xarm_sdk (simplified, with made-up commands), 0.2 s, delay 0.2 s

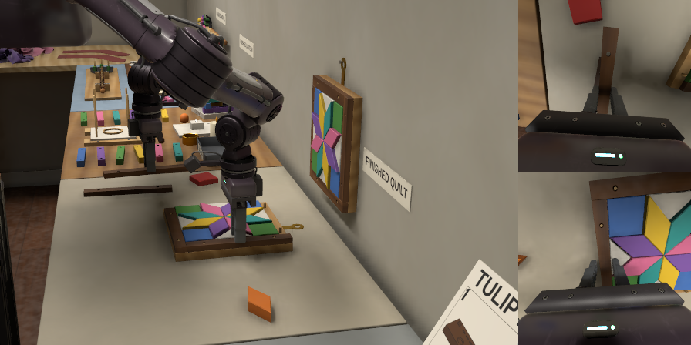R 392 -108 46, 0 0 -100, 0 100 0, 28. L 251 269 72, 0 0 -100, 9 -100 0, 21. Base. Camera 151 -1359 600, 21 92 -32, 98 -22 1
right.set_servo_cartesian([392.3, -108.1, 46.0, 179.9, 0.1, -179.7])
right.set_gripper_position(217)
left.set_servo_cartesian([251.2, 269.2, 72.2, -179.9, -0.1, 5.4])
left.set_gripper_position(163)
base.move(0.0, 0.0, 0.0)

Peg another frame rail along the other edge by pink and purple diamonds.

right.set_servo_cartesian([393.0, -115.0, 56.5, 179.9, 0.1, -179.7])
left.set_servo_cartesian([305.5, 192.2, 72.4, -180.0, 0.0, 3.0])
left.set_gripper_position(101)
base.move(-0.2, 0.0, 0.0)
